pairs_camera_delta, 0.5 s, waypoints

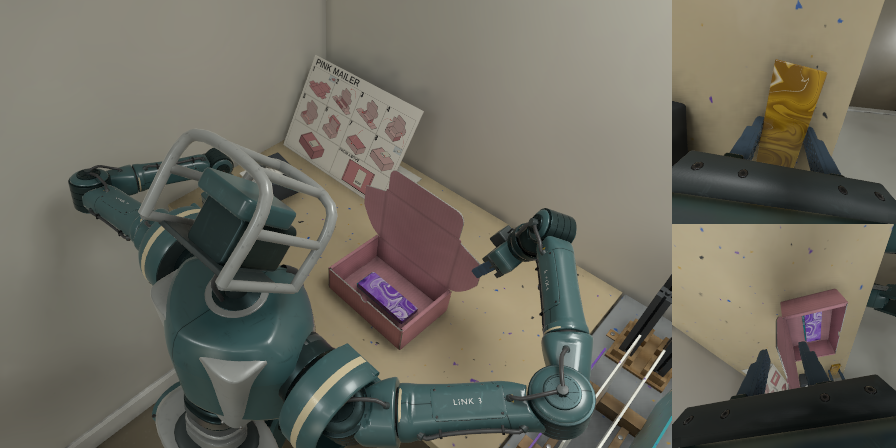R 309 85 1119, -30 37 88, -75 48 -46, 41. L -296 -8 1509, -2 70 72, -79 43 -44, 54. Base. Camera 1089, 1 -70 -71

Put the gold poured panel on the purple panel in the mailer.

R: position x=+0 y=+0 z=+0 | L: position x=+30 y=-37 z=-37 rotation rx=+0.0 ry=-0.6 rz=-0.7 grip=-10 | base forward=+0 left=+0 turn_left=+0.0
